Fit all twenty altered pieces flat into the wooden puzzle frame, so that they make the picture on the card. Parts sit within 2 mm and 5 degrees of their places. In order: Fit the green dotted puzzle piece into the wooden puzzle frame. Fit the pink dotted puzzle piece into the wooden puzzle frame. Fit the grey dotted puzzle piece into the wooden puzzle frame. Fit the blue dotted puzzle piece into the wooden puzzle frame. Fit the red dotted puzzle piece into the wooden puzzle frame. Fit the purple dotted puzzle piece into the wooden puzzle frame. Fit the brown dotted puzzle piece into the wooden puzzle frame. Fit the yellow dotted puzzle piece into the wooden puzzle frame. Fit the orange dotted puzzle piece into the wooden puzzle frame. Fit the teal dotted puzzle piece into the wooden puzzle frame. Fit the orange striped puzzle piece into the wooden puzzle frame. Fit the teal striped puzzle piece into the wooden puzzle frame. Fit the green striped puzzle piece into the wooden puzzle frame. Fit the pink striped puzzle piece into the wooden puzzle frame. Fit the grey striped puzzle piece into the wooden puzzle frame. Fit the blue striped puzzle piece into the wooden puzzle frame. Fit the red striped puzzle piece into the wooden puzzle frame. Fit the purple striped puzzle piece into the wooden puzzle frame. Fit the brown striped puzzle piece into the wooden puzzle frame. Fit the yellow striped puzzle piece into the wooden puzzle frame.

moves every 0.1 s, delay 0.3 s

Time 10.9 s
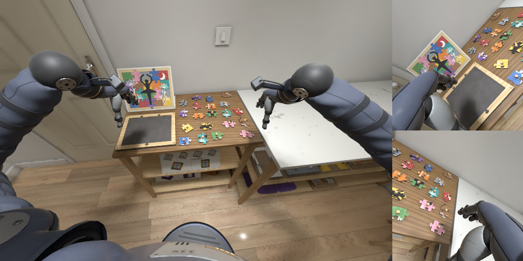C549 R563587346500600500515500599096t515488623i521606624m504606625r487607622l472604602e620569277 L439580342500600500485500401096t515512623i521394624m504394625r487393622l472396602e374570283 E509549

hold
R500498500 L500498500
R500493500e500493500 L500493500e500493500
R500486500e500485500 L500486500e500485500
R500479500e500480500 L500479500e500481501
R500474499e499478501 L500474499e502480503
R500475499e499477501 L500475499e501478502
R500479500e500479500 L500479500e500479500
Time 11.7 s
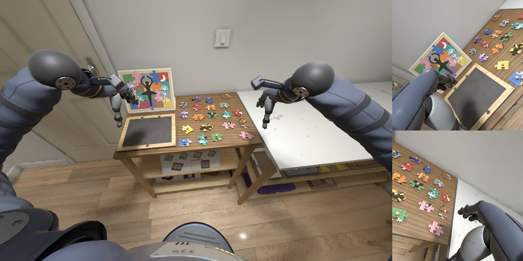C549 R563586346500600500515500599096t515488623i521606624m504606625r487607622l472604602e620570277 L439580342500600500485500401096t515512623i521394624m504394625r487393622l472396602e374571283 E509549

R500481500e500480500 L500480500e500479500
R500480500e500480500 L500480500e500480500
R500480500e500480500 L500480500e500480500
R500480500e500480500 L500481500e500480500
R500481500e500481500 L500481500e500481500
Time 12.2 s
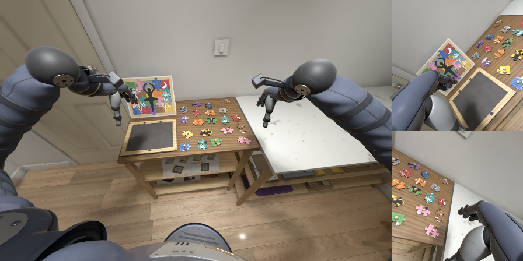C549 R563585346500600500515500599096t515488623i521606624m504606625r487607622l472604602e620569278 L439579342500600500485500401096t515512623i521394624m504394625r487393622l472396602e374571284 E509549

R500481500e500481500 L500481500e500481500
R500481500e500481500 L500481500e500481500
R500482499e500482500 L500481500e500481500
R500484499e500483499 L500484499e499482499
R500489500e501486498 L500490499e498484496
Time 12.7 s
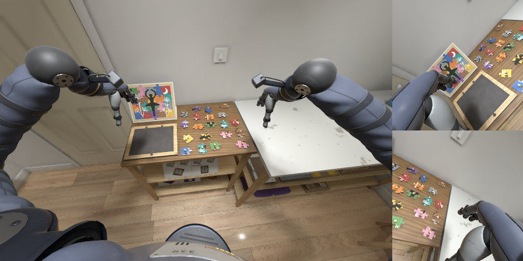C549 R563585346500600500515500599096t515488623i521606624m504606625r487607622l472604602e620569278 L439579342500600500485500401096t515512623i521394624m504394625r487393622l472396602e374571284 E509549

L500496500e499491497
hold
hold
hold
hold
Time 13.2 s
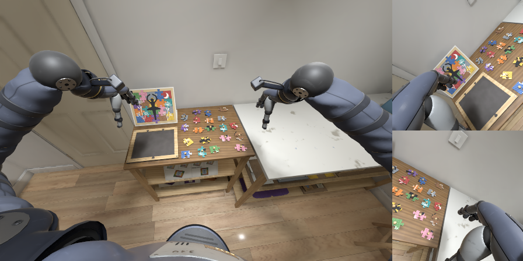C549 R562587346500600500515500599096t515488623i521606624m504606625r487607622l472604602e620569278 L439581342500600500485500401096t515512623i521394624m504394625r487393622l472396602e374570283 E509549

L496499493
L492499487
L487500482
L486500480
L486499480
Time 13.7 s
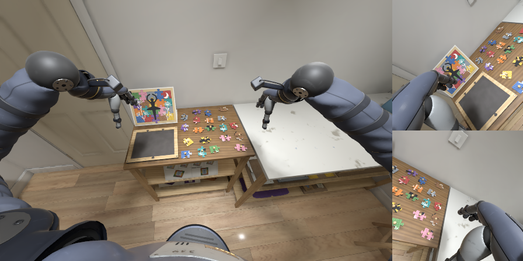C549 R562587346500600500515500599096t515488623i521606624m504606625r487607622l472604602e620569277 L438580340500600500484500401096t515512623i521394624m504394625r487393622l472396602e373570282 E509549

L486499479e486428443
L484499475e497420436
L481499472e506436435
L482499474
L485499480
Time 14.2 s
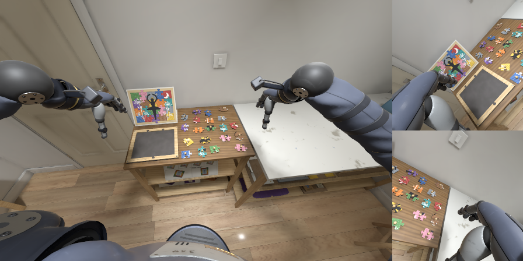C549 R563587346500600500515500599096t515488623i521606624m504606625r487607622l472604602e620569277 L431581330499600500484500401096t515512623i521394624m504394625r487393622l472396602e364548260 E509549

L491500489
L496501496
L499501500
hold
hold
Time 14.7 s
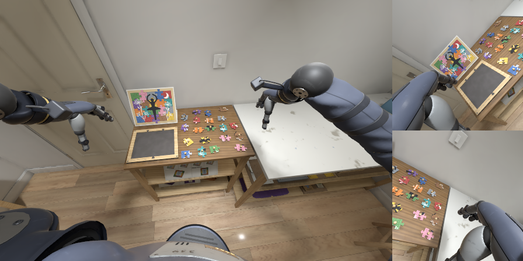C549 R562587346500600500515500599096t515488623i521606624m504606625r487607622l472604602e620569278 L423580320500600500485500401096t515512623i521394624m504394625r487393622l472396602e367527234 E509549

B501500503
B504500511
B509500524
L499500501 B514500536
R498501503 B518501547
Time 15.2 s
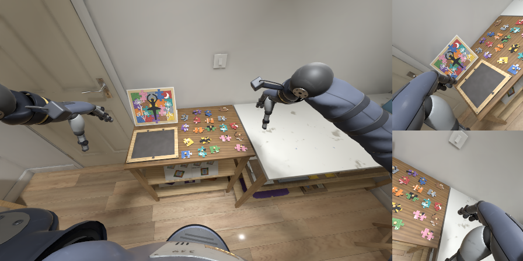C549 R562587346500600500515500599096t515488623i521606624m504606625r487607622l472604602e620569277 L423580320500600500485500401096t515512623i521394624m504394625r487393622l472396602e367527234 E509549

L499501501 B521501557
B524501565
B526502570
L499500500 B528502575
B529502576
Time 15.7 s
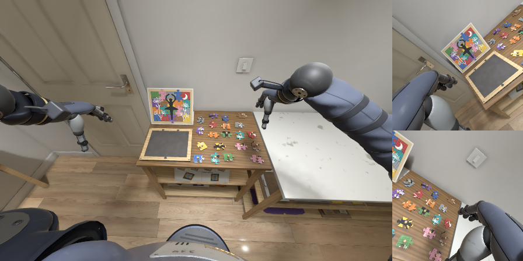C549 R562587346500600500515500599096t515488623i521606624m504606625r487607622l472604602e621569273 L423580319500600500485500401096t515512623i521394624m504394625r487393622l472396602e367526235 E509549

R499500501 B529502576
B528502575
B526502570
B523502563
R500499498 B521502554
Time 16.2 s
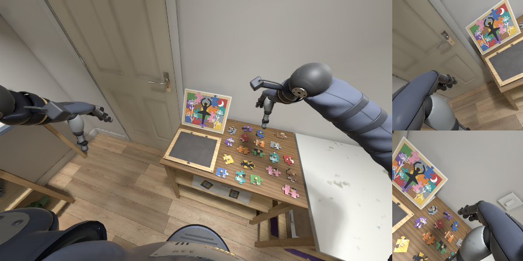C549 R562587346500600500515500599096t515488623i521606624m504606625r487607622l472604602e621569272 L423581319500600500485500401096t515512623i521394624m504394625r487393622l472396602e367526235 E509549

B517501544
B513501533
R502500498 B509501523
L501499499 B504501511
R501499498 L502499499
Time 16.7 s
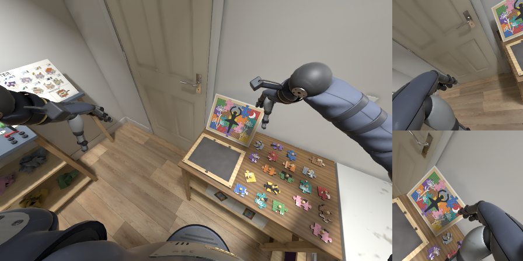C549 R562587346500600500515500599096t515488623i521606624m504606625r487607622l472604602e620569275 L423581319500600500485500401096t515512623i521394624m504394625r487393622l472396602e368526234 E509549

hold
hold
hold
hold
B500500500 E494501
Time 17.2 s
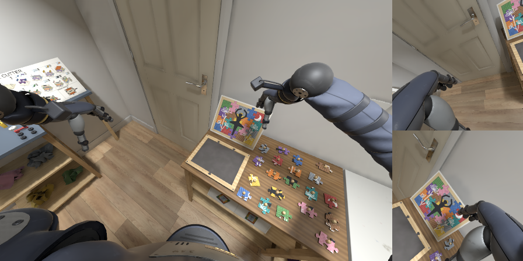C549 R562587346500600500515500599096t515488623i521606624m504606625r487607622l472604602e620569278 L423580320500600500485500401096t515512623i521394624m504394625r487393622l472396602e367527234 E509549

E473504
E442509
E411513
E393516
E396515
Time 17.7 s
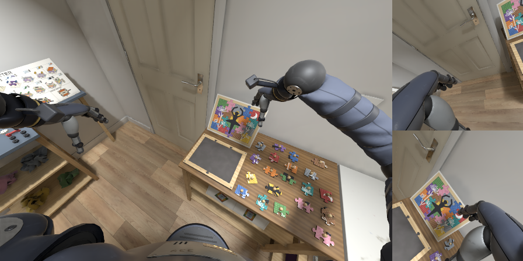C549 R556587349500600500510500600096t515488623i521606624m504606625r487607622l472604602e617569285 L418580315500600500490500400096t515512623i521394624m504394625r487393622l472396602e367526226 E505549

E419512
hold
hold
hold
hold
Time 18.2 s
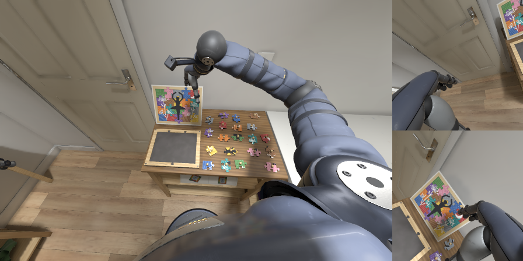C553 R492586363500600500461500592096t515488623i521606624m504606625r487607622l472604602e577567335 L388579267500600500539500408096t515512623i521394624m504394625r487393622l472396602e386525164 E477554

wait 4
Ri501500500r500495501
Rm501500500r500472499l501485506
Ri502500500m502500500r501440477l505454502
Rr502442452l507437477
Rr505468448l506454454
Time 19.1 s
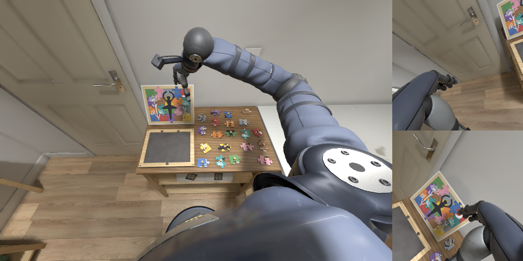C554 R487585362500600500457500590096t515488623i522605624m504606625r487603622l472604603e573567339 L387579262500600500543500410096t515512623i521394624m504394625r487393622l472396602e389525160 E474554

Rr502494469l504483458
Rr500500490l500500480
Rr500500498l500502495
Rr500500499l501501498
R499501499499500501500
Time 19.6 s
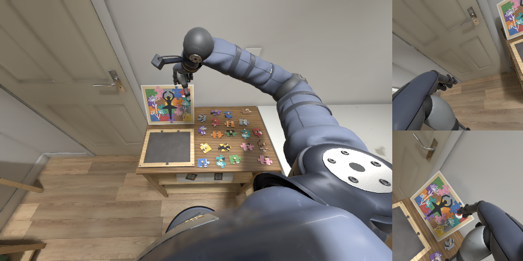C554 R487585362500600500457500590096t515488623i523606624m506606625r490540568l478538563e573567339 L387579262500600500543500410096t515512623i521394624m504394625r487393622l472396602e389525160 E474554

R498502497498499502500
R496504495496499504500
R493506492493499506500
R491507490491498509500e506503497
R489507487489498511500e509504496
R488506485487499512500e508505496
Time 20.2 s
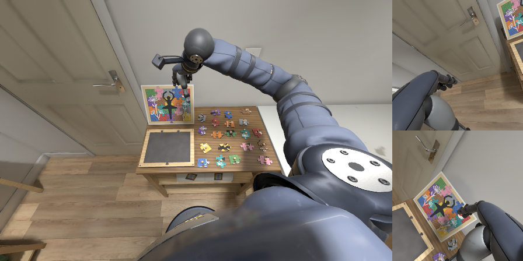C554 R485586361497600497456502590096t515488623i523606624m506606625r490540567l479539560e573568338 L387579262500600500543500410096t515512623i521394624m504394625r487393622l472396602e389525160 E474554

R487505482485499514500e508507495
R486503480483500517500e511509493
R485499479480501519500e512510492
R485495479477502520500e512510492
R486490480475504522500e513510491
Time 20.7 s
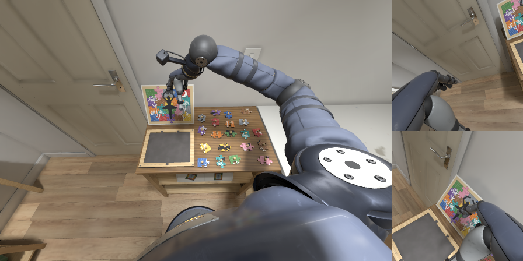C554 R478590353477594475452512587096t515488623i523606624m506606625r490540567l479539560e577571336 L387579262500600500543500410096t515512623i521394624m504394625r487393622l472396602e389525160 E474554

R486484481473505523500e514510490
R487478483471505525500e513511489
R487473485470506526500e512513489
R488468487469506528500e509515489
R489463489469505529500e505518489
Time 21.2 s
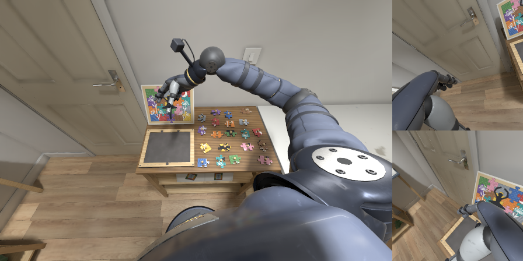C554 R469584340444560443449529581096t515488623i523606624m506606625r490540567l479539560e583577332 L387579262500600500543500410096t515512623i521394624m504394625r487393622l472396602e389525160 E474554

R492461493468506530500e501522488
R496461498467507530500e499527486
R501464506466509530500e497528485
R508471517465512529500e497528483
R514481527463514527500e497529481
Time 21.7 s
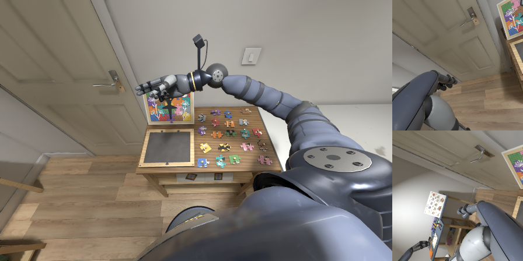C554 R462563334424487436437542566096t515488623i523606624m506606625r490540567l479539560e587585326 L387579262500600500543500410096t515512623i521394624m504394625r487393622l472396602e389525160 E474554

R521494536461516524500
R525509541459518520500
R529525543458520517500e498527474
R532542540457521514500e498528471
R533558534455520510500e499526470
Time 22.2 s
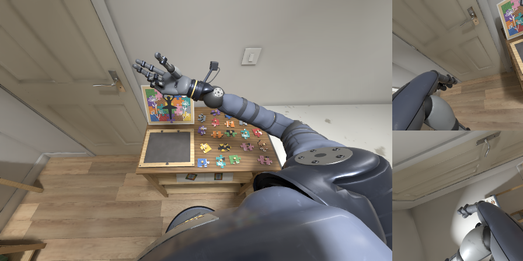C554 R468548347439422487428547552096t515488623i523606624m506606625r490540567l479539560e586600316 L387579262500600500543500410096t515512623i521394624m504394625r487393622l472396602e389525160 E474554

R534569524455520507500e500523469
R535578513455520504500e500520468
R537585502453519502500e501518468
R540586494451519504500e501516469
R543579490451520509500e501512474
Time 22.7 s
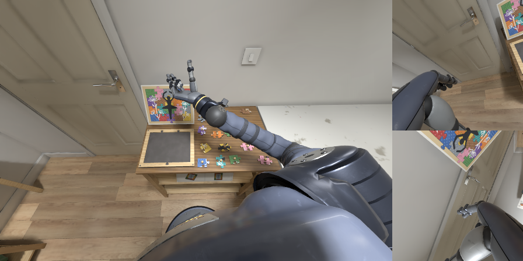C554 R487573370469435569432566532096t515488623i523606624m506606625r490540567l479539560e586612302 L387579262500600500543500410096t515512623i521394624m504394625r487393622l472396602e389525160 E474554

R543565492454522514500e500508481
R540549497458525519500e499505489
R536535499462527523500e498503494
R532526497466527523500e499502496
R527519494469526522500e500501497
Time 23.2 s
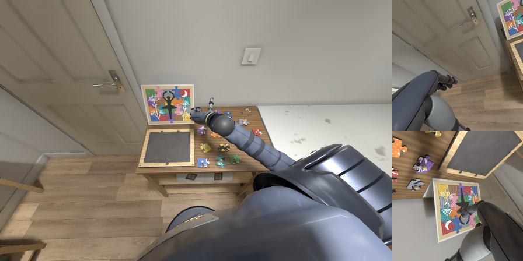C554 R510619369504513599427568494096t515488623i523606624m506606625r490540567l479539560e588619287 L387579262500600500543500410096t515512623i521394624m504394625r487393622l472396602e389525160 E474554

R523514492471524521500e500501497
R519509490473522519500e500501497
R516505489476521517500e500501497
R513502489478519516500e501501497
R511500490480516515500e501501498
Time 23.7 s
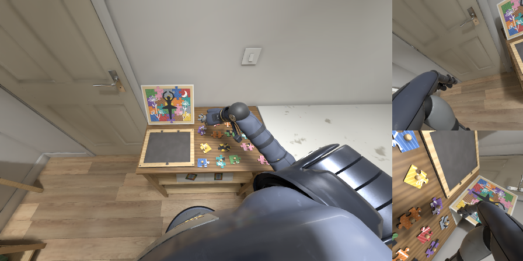C554 R528635365525575562404529504096t515488623i523606624m506606625r490540567l479539560e588620284 L387579262500600500543500410096t515512623i521394624m504394625r487393622l472396602e389525160 E474554

R509497491482513513500e501500498
R508496492485511511500e500500498
R506496493487510509500e500500498
R504497493489508507500e501500499
R503497495492506505500
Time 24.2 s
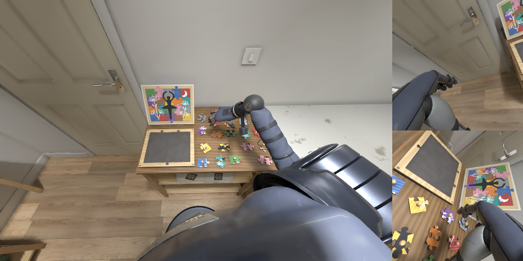C554 R534637357512597520404506529096t515488623i523606624m506606625r490540567l479539560e588620282 L387579262500600500543500410096t515512623i521394624m504394625r487393622l472396602e389525160 E474554

R503497497495504503500
R502498498497502502500
hold
R500500500
hold
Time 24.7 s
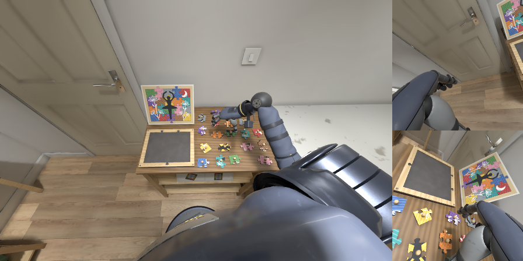C554 R536635354501600501409500541096t515488623i523606624m506606625r490540567l479539560e588621282 L387579262500600500543500410096t515512623i521394624m504394625r487393622l472396602e389525160 E474554

hold
R501500498t500504501i500493501m500496500
R503501496500501500500t500512501i500485501m500488500
R505502493i500486501m500488500
R506504490500502500500t500513500i501489500m500488500
R507507488500502500500t500512500i501489500m500488500
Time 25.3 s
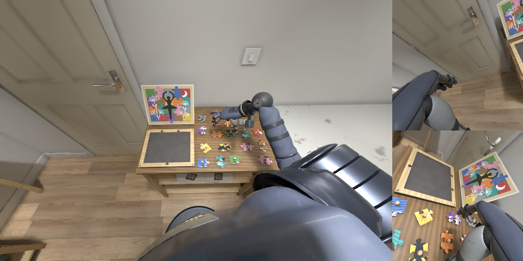C554 R536635353500600500409500542096t515490624i523601625m506604625r490540567l479539560e589621281 L387579262500600500543500410096t515512623i521394624m504394625r487393622l472396602e389525160 E474554

R508509487500503500500t500513500i500489500m500488500
R508511487t500513500i500489500m500488500
R508512487500502500500t500511500i500488500m500488500
R508513488500503500500t500510500i500487500m500488500
R508514488500503500500t500509500i500494500m500488500
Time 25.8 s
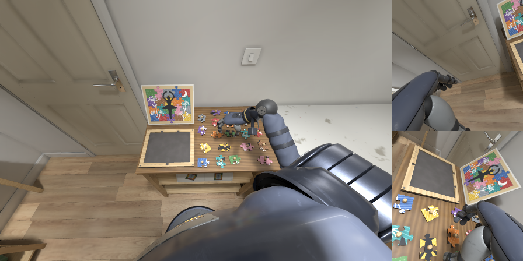C554 R540639347500600500411500545056t515511624i524580626m506583625r490540567l479539560e590621273 L387579262500600500543500410096t515512623i521394624m504394625r487393622l472396602e389525160 E474554

R508514487500502500500t500509500i500495500m500495500
R508513487500502500500t500503500m500496500
R508513488500502500500t500503500
R508514488500502500500t500504499i499496499m500496499r500500499l500500499
R507514487500503500500t500502500i500500499m501499500
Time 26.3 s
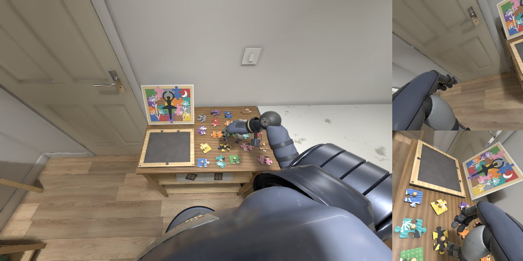C554 R544646340500600500413500549026t515526624i524567626m506567625r490540567l479539560e591622261 L387579262500600500543500410096t515512623i521394624m504394625r487393622l472396602e389525160 E474554

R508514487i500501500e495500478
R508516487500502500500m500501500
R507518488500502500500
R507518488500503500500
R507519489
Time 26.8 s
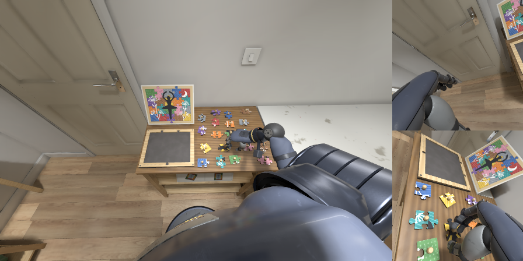C554 R549654333500600500415500553022t515528624i524565625m507565625r490540566l479539559e590622250 L387579262500600500543500410096t515512623i521394624m504394625r487393622l472396602e389525160 E474554

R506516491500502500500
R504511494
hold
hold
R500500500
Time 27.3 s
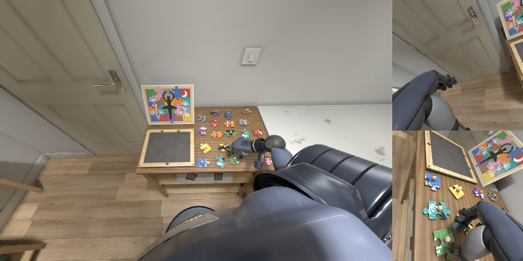C554 R552663327499600500418499557022t515528624i524566626m506565625r490540566l479539559e588620240 L387579262500600500543500410096t515512623i521394624m504394625r487393622l472396602e389525160 E474554

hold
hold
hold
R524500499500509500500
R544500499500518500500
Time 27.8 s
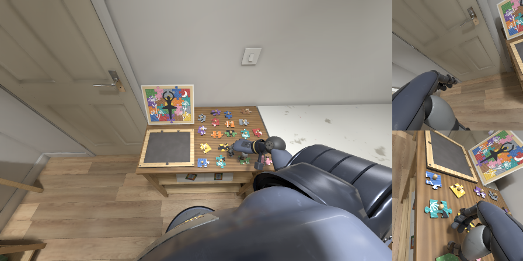C554 R552664327499600500418499557022t515528624i524566626m506565625r490540566l479539559e588620239 L387579262500600500543500410096t515512623i521394624m504394625r487393622l472396602e389525160 E474554

R534501498500514500500e497497486
hold
R501500500
hold
R501500500
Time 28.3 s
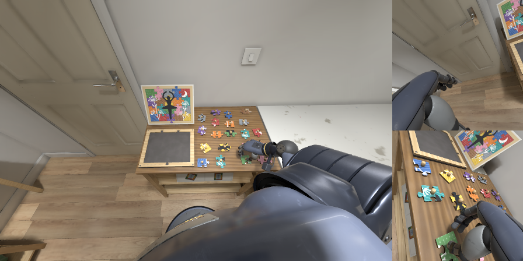C554 R564664327499600500429499570022t515528624i524566626m506565625r490540566l479539559e587618234 L387579262500600500543500410096t515512623i521394624m504394625r487393622l472396602e389525160 E474554

R507499500
R512499500
R508500500
R503500501
hold
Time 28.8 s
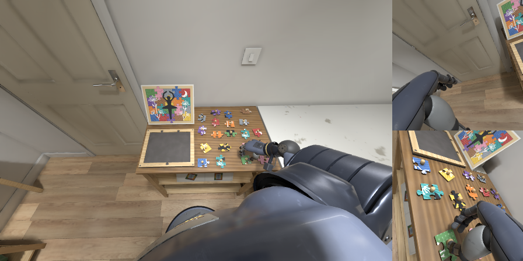C554 R567663327500600500428500570022t515528624i524566626m506565625r490540566l479539559e588618233 L387579262500600500543500410096t515512623i521394624m504394625r487393622l472396602e389525160 E474554

hold
R500507499
R501514499t500505500i500495500m500496500
R501515500
R500511500t500505500i500494500m500495500
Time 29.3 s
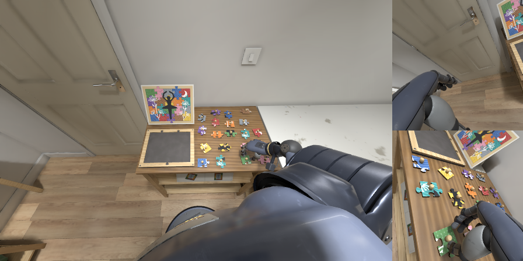C554 R568664327500600500428500570022t515528624i524566626m506565625r490540566l479539559e589618233 L387579262500600500543500410096t515512623i521394624m504394625r487393622l472396602e389525160 E474554

R499506500t500505500i500494500m500495500
Rt500504500i500494500m500495500
Rt500505500i500494500m500495500
Rt500501500i500498500m501500500
Rt500505498i499497499m500499499r500500499
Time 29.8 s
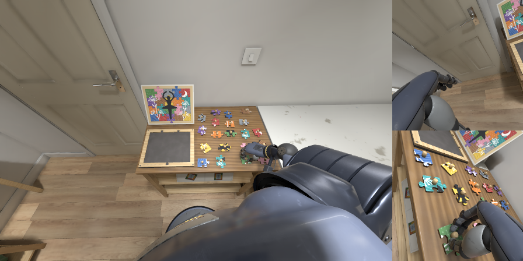C554 R568669327500600500428500570009t515535625i524558626m506559625r490540566l479539559e588618233 L387579262500600500543500410096t515512623i521394624m504394625r487393622l472396602e389525160 E474554

R501500500t500506497r500500497l500500498
R501495500t501507498i499496499m500496499
R500488500m500496499r500500497l500500497
R500480500
R500476500i499496498r500501498l500501498
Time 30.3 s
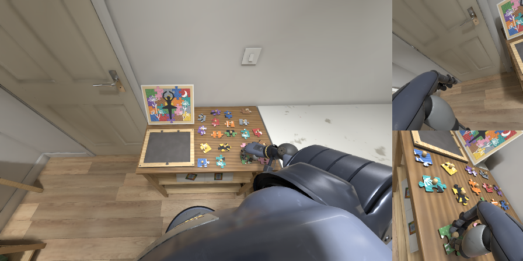C554 R568669327500600500428500570006t515536624i524556626m506558625r490540564l479539558e587618233 L387579262500600500543500410096t515512623i521394624m504394625r487393622l472396602e389525160 E474554

R500484500
hold
R500500500
hold
R498500500e496502501
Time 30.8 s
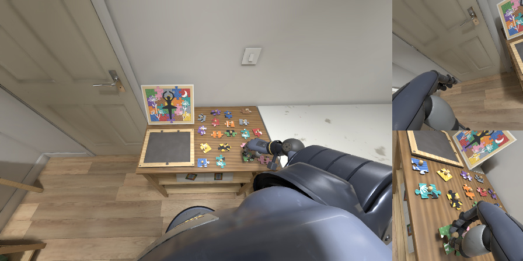C554 R568660327500600500428500570005t515536625i524555626m506557626r490541561l478540555e590617233 L387579262500600500543500410096t515512623i521394624m504394625r487393622l472396602e389525160 E474554

R491498503
R481497506
R466495510r499501499l500500499
R452494514
R445495516500501500500e474520522
R443496516e469521524
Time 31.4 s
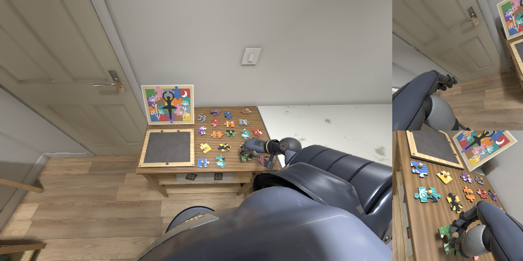C554 R564660328500600500428500570005t515536625i524555626m506557626r490541561l478540555e588618235 L387579262500600500543500410096t515512623i521394624m504394625r487393622l472396602e389525160 E474554

R442497516501500500500e480515528
R442498516501500500500e483511530
R443499517e484509533
R442499517501501501500e479509533
R442499516e479507535
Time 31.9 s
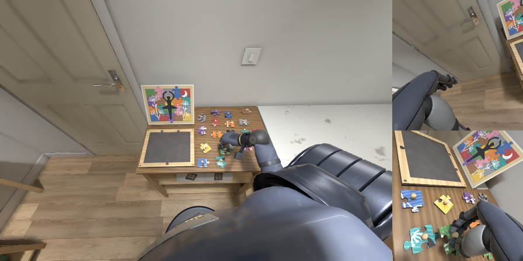C554 R535658336500600500429500570005t515536625i524555626m506557626r490542560l478540554e577627248 L387579262500600500543500410096t515512623i521394624m504394625r487393622l472396602e389525160 E474554

R442499516e476505536
R443499516e477502539
R442500516e478499542
R443500516501501500500e474496540
R443500516e475492543
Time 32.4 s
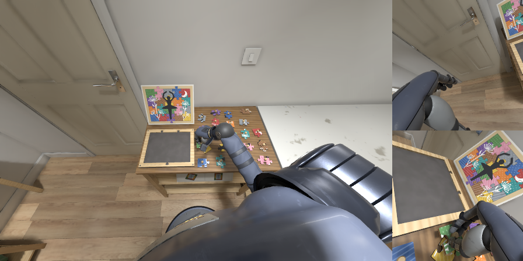C554 R504657345500600501430499571005t515536625i524555626m506557625r490542560l478540554e566632267 L387579262500600500543500410096t515512623i521394624m504394625r487393622l472396602e389525160 E474554

R442500516e474488544
R442501516e473483546
R442501516e472478547
R443502517501501501500e468475544
R445504516e459477529
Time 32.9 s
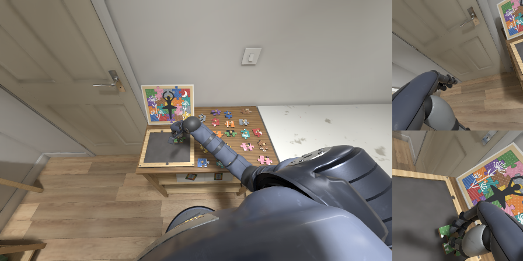C554 R472657354501600502430499572005t515536625i524555626m506557625r490542560l478540554e552628290 L387579262500600500543500410096t515512623i521394624m504394625r487393622l472396602e389525160 E474554

R448505514
R459507510
R474509506
R488511503
R497511501
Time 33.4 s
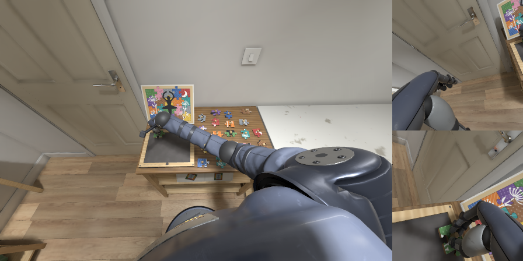C554 R442659363501600503431499572005t515536625i524555626m506557625r490542560l478540554e531616309 L387579262500600500543500410096t515512623i521394624m504394625r487393622l472396602e389525159 E474554

R501510500
R501507499
R500504499
Ri500497499m500496498l501500500
hold
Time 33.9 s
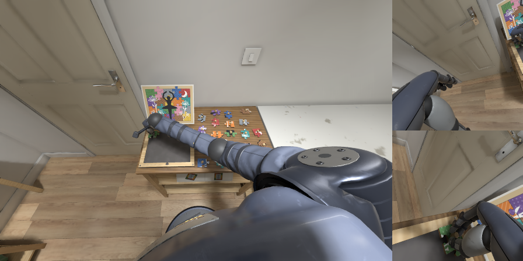C554 R435664365500600503431498572005t515536625i524555626m506557625r490542560l478540554e523614309 L387579262500600500543500410096t515512623i521394624m504394625r487393622l472396602e389525160 E474554

hold
R501501500
R501502499
R501503499
R500504500501499500500
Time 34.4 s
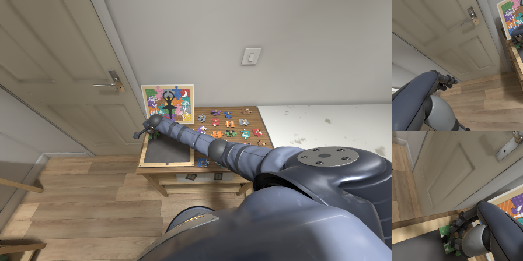C554 R435666365500600503431498572005t516536625i525555626m507557625r490542560l479541554e523614309 L387579262500600500543500410096t515512623i521394624m504394625r487393622l472396602e389525160 E474554

R500504500
R500503500500500500500
hold
hold
Rt501505499i499498500m499497499
